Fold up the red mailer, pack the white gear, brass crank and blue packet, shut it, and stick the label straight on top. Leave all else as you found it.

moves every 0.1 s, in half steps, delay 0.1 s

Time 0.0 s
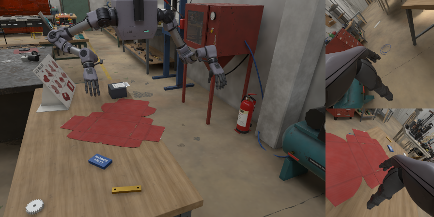C527 R401632570500600500538500407096t515488623i526605624m505606625r484606622l460602603e325569640 L588632602500600500462500593096t515512623i526395624m505394625r484394622l460398603e550611695

hold
R492504484498502501500t500503501i500497501m500496500r500496500l501497501 L486510498498508501500t500497501i500503501m500504500r500504500l501503501
R479512461495504503500t500507501i499493501m500493500r501493500l501495503 L466524494496520502500t500493501i499507501m500507500r501507500l501505503
R470520437493506503500t500510501i499490501m500490500r501491500l501493503 L443538491490534502500t500490501i499510501m500510500r501510500l501507503
R464526420491506504500t500511500i499490500m500490500r501490500l501494503 L430544491485546505500t500489500i499510500m500510500r501510500l501506503
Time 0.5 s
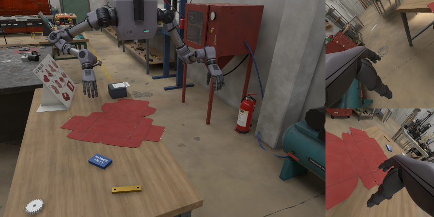C527 R397635562498600497536498407088t515495624i525598626m505599625r485599622l461597606e328574641 L581637600499600497475503597088t515505624i525402626m505401625r485401622l461403606e547612697

R469532411490508502500t500510500i499491500m500489500r501490500l501495502 L421546493479550503500t500490500i499509500m500511500r501510500l501505502
R475538404491508500500t500510500i499490500m500489500r501489500l501494502 L415544494475550503500t500490500i499510500m500511500r501510500l501506502
R490542403494506496500t500510500i499490500m500489500r501489500l502492502 L412540495468548502500t500490500i499510500m500511500r501511500l502508502
R509544405496502491500t500511500i499490500m500489500r501489500l502491501 L412536497461544503500t500489500i499510500m500511500r501511500l502509501
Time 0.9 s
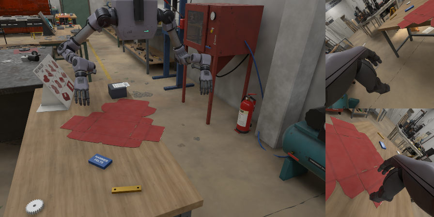C527 R391642543499600492531493405062t515508624i524585626m505585625r486585622l463589609e342594640 L564646599494598481510519598062t515492624i524415626m505415625r486415622l463411609e540614705

R532544412496496486500t500511500i499490500m500489500r501490500l502490501 L423528501463534502500t500489500i499510500m500511500r501511500l502510501
R548542420495494485500t500506500i500498500m500499500r500495500l502492500 L435522502469522499500t500495500i500502500m500501500r500505500l502508500
R564538425495490485500t501520496i499490498m500495498r500496500l501493500 L453514500478512499500t501480496i499510498m500505499r500504500l501507500
R579532432494488483500t500499500i500497500m500498500l500499500 L478506499489506501500t500501500i500503500m500502500l500501500
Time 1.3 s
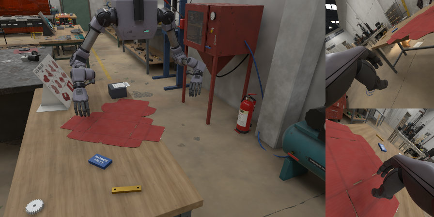C527 R401651526510599490534488407040t515521624i523576625m505577625r487576622l466577609e362609630 L550650598489592462526540588041t515479624i523424625m505423625r487424622l466423609e533615712

R589524440494488483500t500498500l500498500 Lt500502500l500502500
R595518449495488485500
R598512454495486485500i500501500
R600506459495484485500
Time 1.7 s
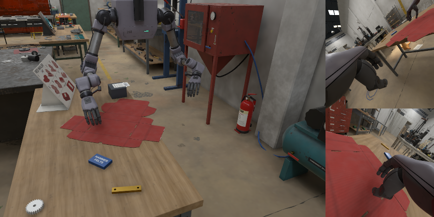C527 R420655514522597488541480411040t515520624i523574626m505575625r487575622l466575609e382614620 L550650598488591461527541587041t515481624i523426626m505425625r487426622l466425609e534615712

R603504465493484486500
R605502470494484487500
R606500477494484487500
R608496480495484489500
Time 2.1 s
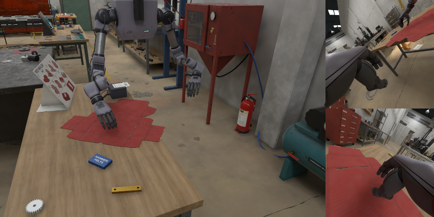C527 R442655507533594488549472417040t515519624i523574626m505575625r487575622l466575609e398614612 L550650598488591461527541587041t515481624i523426626m505425625r487426622l466425609e534615712

R609492486493484490500
R608490491493482490500
R606488494493482490500
R602486496494482492500
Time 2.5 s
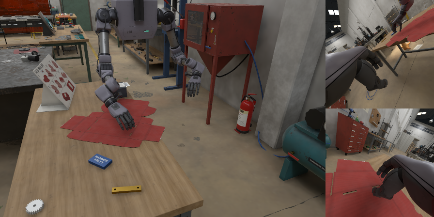C527 R465654505541591488557465426040t515519624i523574626m505575625r487575622l466575609e413611605 L550650598488591461527541587041t515481624i523426626m505425625r487426622l466425609e534615712

R590484499495484494500
R579484503495488494500
R555490503496492495500
R525496501
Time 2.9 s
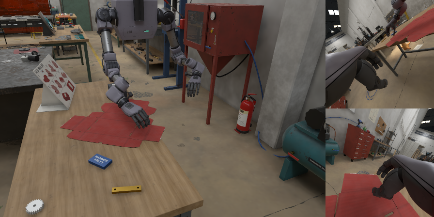C527 R482650505546588489562459433040t515519624i523574626m505575625r487575622l466575609e422607602 L550650598488591461527541587041t515481624i523426626m505425625r487426622l466425609e534615712

hold
hold
hold
hold
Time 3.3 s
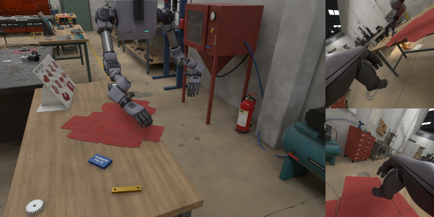C527 R482650505546588489562459433040t515519624i523574626m505575625r487575622l466575609e422607602 L550650598488591461527541587041t515481624i523426626m505425625r487426622l466425609e534615712

R500500500 B500500499
B502501493
B506502481
B510503468
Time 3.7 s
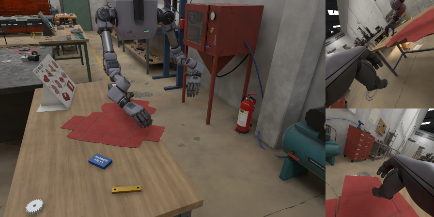C527 R479651504545588488561460431040t515519624i523574626m505575625r487575622l466575609e422607602 L548651596487591461529541587041t515481624i523426626m505425625r487426622l466425609e535615710

B513504455
B516505444
B519506436
L500500500 B522506429
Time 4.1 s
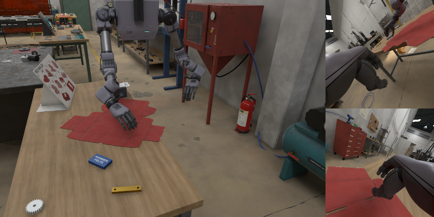C527 R457651496543588481550459423040t515519624i523574626m505575625r487575622l466575609e415607602 L539650577482591464542541581041t515481624i523426626m505425625r487426622l466425609e543615692

B524506422
B524506421
B523507420
B523507422
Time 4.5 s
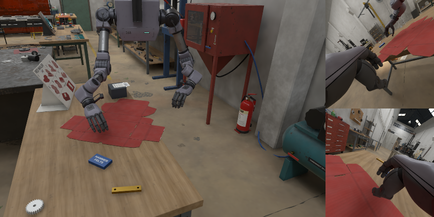C527 R421650491538588472531459414040t515519624i523574626m505575625r487575622l466575609e404607604 L520650551474591469559541570041t515481624i523426626m505425625r487426622l466425609e550615662

B522506425
B521505431
B519505437
B516505447
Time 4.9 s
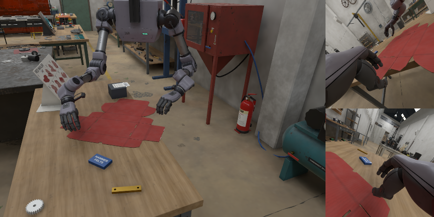C527 R389650494531588465513459410040t515519624i523574626m505575625r487575622l466575609e396607608 L498650533468591475572541556041t515481624i523426626m505425625r487426622l466425609e550615636

B512504459
B508502472
B504501485
hold
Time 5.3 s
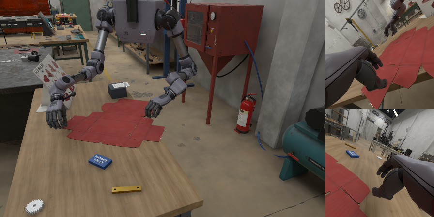C527 R375650497528588462504459409040t515519624i523574626m505575625r487575622l466575609e392607610 L487650526466591478577541549041t515481624i523426626m505425625r487426622l466425609e548615624

hold
hold
hold
hold
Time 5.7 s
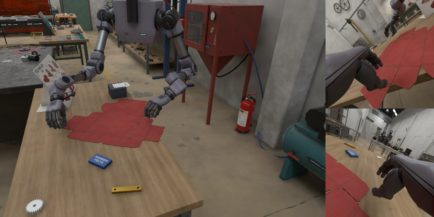C527 R376650498528588462504459409040t515519624i523574626m505575625r487575622l466575609e392607610 L487650526466591478577541550041t515481624i523426626m505425625r487426622l466425609e548615624

R504506505 L505506502
R510514506 L510516502
R510526506 L508528503500502500500
R503534501 L503534501
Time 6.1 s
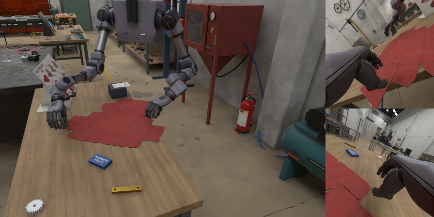C527 R377653499528588462505460409040t515519624i523574626m505575625r487575622l466575609e393608611 L489653526466591478577541549041t515481624i523426626m505425625r487426622l466425609e549614624

R497536499 L500536500
R497534499 L500536500
R501528502 L500524500
R500518500
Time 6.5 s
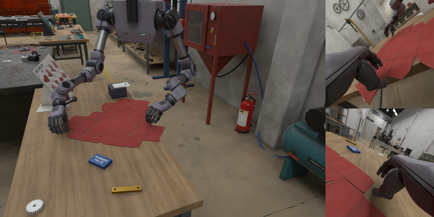C527 R377660498528588462504459409039t516520624i523574626m505575625r487575622l466575609e392606610 L488660527465591478577541549041t515481624i523426626m505425625r487426622l466425609e547615624

R500510500t499499501 L500500500
hold
hold
Rt497496501
Rt497495501
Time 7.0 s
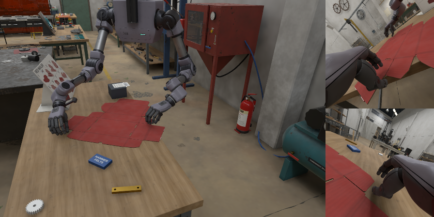C527 R376660498528588462504460409037t516522624i523574626m505575625r487575622l466575609e392606609 L488660526465591478577541549041t515481624i523426626m505425625r487426622l466425609e547615624

hold
Rt497494501
Rt496494501 L503500501
Rt496493501
hold
Rt496493500
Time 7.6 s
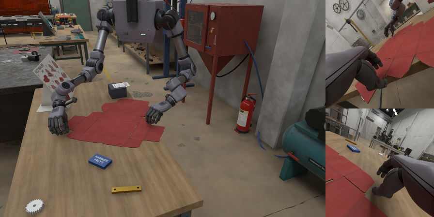C527 R377660498528588462504460409038t516521624i523574626m505575625r487575622l466575609e392606609 L489660526465591478577541549041t515481624i523426626m505425625r487426622l466425609e547615624

Rt496492500
R504510505 L497500499
R509506509 L491498495
R513504514t496492501 L488498493
R516502515t498491501 L488500493
R514502516 L489500492
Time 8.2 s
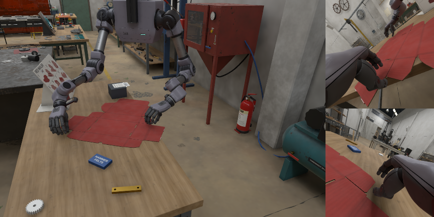C527 R378660499527588462504459409040t512520624i523574626m505575625r487575622l466575609e393608611 L487660525465591478577541549041t515481624i523426626m505425625r487426622l466425609e544616623

R509504518t501493500 L490500487
R501504522 L490498483
R491504528t502494500 L491500476
R484504536 L489500472
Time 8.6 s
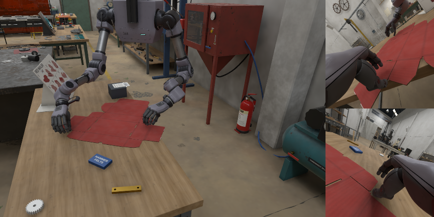C527 R379659502528588462504459409042t513517624i523574626m505575625r487575622l466575609e394610616 L484660522466591478577541549041t515481624i523426626m505425625r487426622l466425609e541618620

R480504542t501496501 L487500468
R478504548t500497501 L484500466t499496500
R478504552t500497500 L479502459t498492500
R477502555t499496500 L474504455t496487500
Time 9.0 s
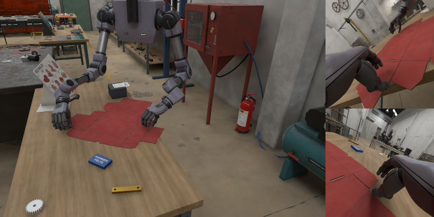C527 R376660511528588462504459409040t516519625i523574626m505575625r487575622l466575609e392614625 L483659516466592479577540549052t519493624i523426626m505425625r487426622l466425609e536618614

R479502554 L470506455t494480500
R483500554 L469508453t494473500
R488500554 L466510452t490465499
R491500555t498494500 L464508451t489457498
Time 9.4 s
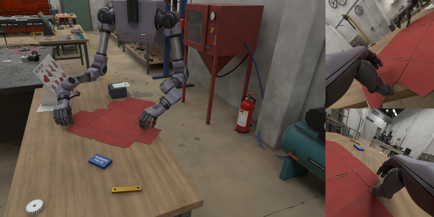C527 R374660523528588462504459409040t516520624i523574626m505575625r487575622l466575609e391618636 L481659510469593482578536551068t523509623i523426626m505425625r487426622l466425609e530619607

R492500554 L460508453t488448496
R494500554 L456506448t489441494
R496500553 L449506444t488434492
R498498547t498492501 L442504439t488433491
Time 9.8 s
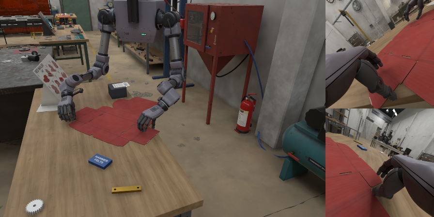C527 R375660536528588462504460409038t515522624i523574626m505575625r487575622l466575609e391620649 L479660506472595485579532553076t523517622i523426626m505425625r487426622l466425609e525618601

R497498546t498491501 L435502438t488431493
R481492469t498490501 L488494493499500503500t487440500i501484500m500485500r499485500l497488500
L497492504t490437504
Rt497491501 Lt501479497r499488500
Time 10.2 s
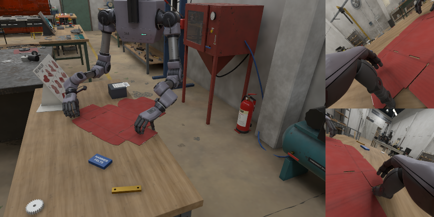C527 R373659538527588462504460409043t515517624i523574626m505575625r487574622l466575609e390620649 L477659504476596488579527555044t509476624i524417626m505417626r486417622l464417610e523619600

R508506507500500500500t500502500 Lt505521503
Rt501506500 Lt505527503l500499500
Rt502505500 Lt504522501
Rt502503500 Ll500498500
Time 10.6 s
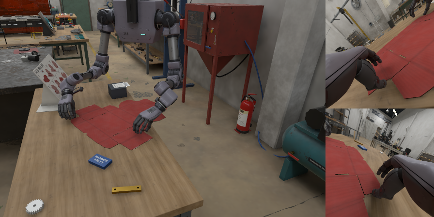C527 R373659537527588462504460409042t514517625i523575626m505575625r487574622l466575609e390620650 L476659503473595485579531553064t514489625i524410626m505411625r485410622l463412609e524618600

Rt501502500
hold
Rt500499500r500501500 Lt500498500i500499500m500501500l500501500
R499498503t500496500i500504500m500504500r500504500l499504500 L499490498t500494500i500502500m500504500r500503500l501503500
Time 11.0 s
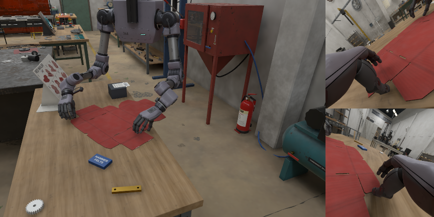C527 R373659536527588462504459409040t515519625i523575626m505575625r487574622l466575609e390620650 L476659503472595485579532553071t515496624i524410626m505411625r485410622l463412609e524618601

R499496507 L500474500t500494500i499506499m500508500r501507500l501504500
R499498516500502500500 L503470505491510500500t500494500i499509500m500505500r501510500l500501499
R499502525500504500500 L504474514479524499500t500495500i500505500m500505500r500504500l500498498
R499506522 L508484523467538500500t500496500i500505500m500505500r500504500
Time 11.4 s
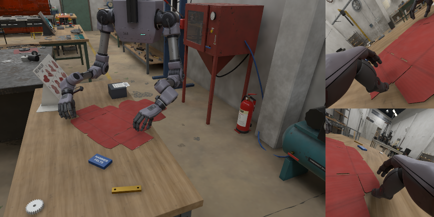C527 R373659538527588462504459409047t515516625i523578626m505579625r486578622l465579609e391620653 L477655503472594482581534548057t515489624i524417625m505417625r486418622l465419611e527618601

L511490528459548502500t500498500i500501500m500501500l500500498
L514492529454552502500t501485498i499508499m500504499l501503499
L515492526454552502500t500499500i500502500m500501500l500501500
L512494525459548502500l500502500
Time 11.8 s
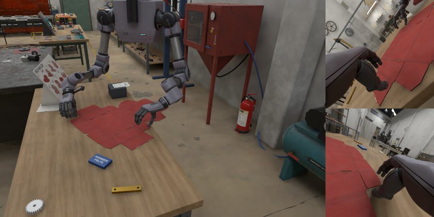C527 R373659540527588461503459409047t515516625i523578626m505579625r486578622l465579609e390620654 L478652508462586466590542507043t516480623i523423625m505421625r486421622l465420609e539616602

L509496520468538502500t499506501
R500500500 L505498511480524500500
Rt500499500 L502500504
hold
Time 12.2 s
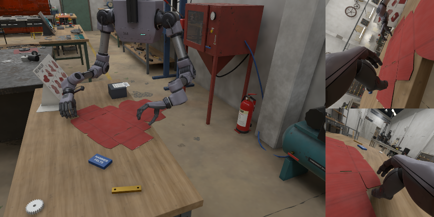C527 R373659540527588461503459409047t515516625i523578626m505579625r486578622l465579609e390620654 L480651512453578459588541478049t515485624i523422625m505421625r486421622l465421609e543614601

hold
hold
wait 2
R503500501
hold
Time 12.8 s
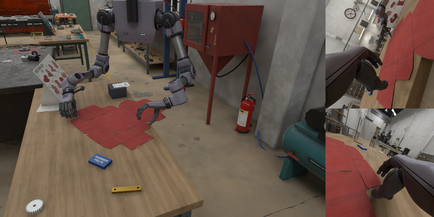C527 R373659540527588461503459409048t515515625i523578626m505579625r486578622l465579609e391620654 L480651512453578459588542478049t515485624i523422625m505421625r486421622l465421609e543614601

hold
hold
L500516500
L501532502
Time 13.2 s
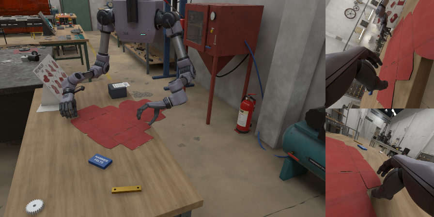C527 R373659540527588461503459409048t515515625i523578626m505579625r486578622l465579609e391620654 L480652512453578459588542478049t515485624i523422625m505421625r486421622l465421609e543614601

L499540503
L500538500
L500534500
L500526500
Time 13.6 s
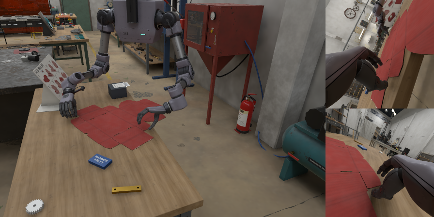C527 R373659540527588461503459409048t515515625i523578626m505579625r486578622l465579609e391620654 L480659512453578459588542478049t515485624i523422625m505421625r486421622l465421609e540615600

hold
Lt502502500
L498508501t503504501
hold
Lt504505501
L496506502t504507501
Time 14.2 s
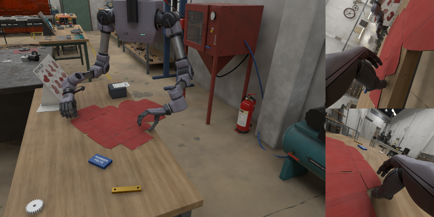C527 R373659540527588461503459409048t515515625i523578626m505579625r486578622l465579609e391620654 L480660511454578459589541478045t513481624i523422625m505421625r486421622l465421609e540615600

L496502502
R498498501 L497498504t505508501
L499498503
Lt504506500
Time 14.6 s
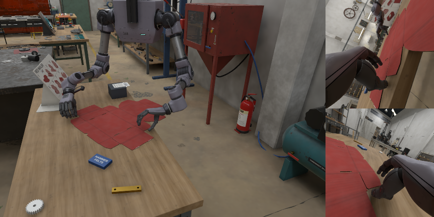C527 R373659540527588461503459409048t515515625i523578626m505579625r486578622l465579609e391620654 L480659511453578459588541478049t515485625i523422625m505421625r486421622l465421609e540615600

hold
hold
R504502500 L496504502
R508502498 L489504501t502504501
R509502496 L484504499
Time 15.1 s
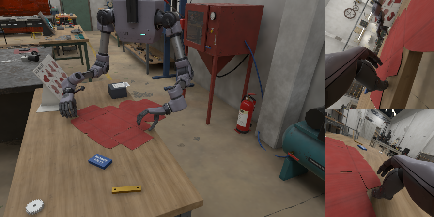C527 R374659540527588461503459409048t515515625i523578626m505579625r486578622l465579609e391620654 L479659511453578459588541478051t516487624i523422625m505421625r486421622l465421609e539615600

R506500495500498500500 L481504498503498501500t501502501
R507502497 L479504497503498501500
R506502499 L479506497t502500500
R504502509 L479506492t502499500
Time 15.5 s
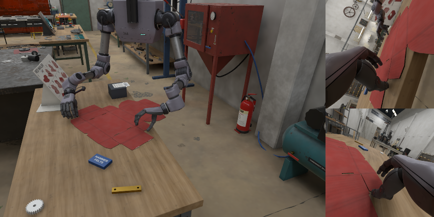C527 R376659539527588462504459409048t515516624i523578626m505579625r486578622l465579609e393621653 L475659511454579459589541479052t515488625i523422625m505421625r486421622l465421609e535616600

R501502522 L479504488
R500502533 L474504481t502499500
R498500538 L470504479t502499500
R499500545 L463504473
